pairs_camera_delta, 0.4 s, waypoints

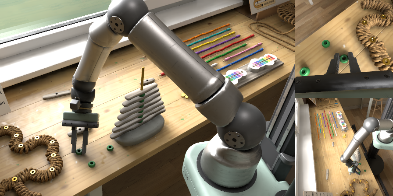R -221 167 1077, -6 100 -5, -100 -7 -2, 22. Base. Camera 1617, 7 -76 -65

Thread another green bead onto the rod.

position x=+2 y=-36 z=-4 grip=-22 | base forward=-1 left=+0 turn_left=+0.0
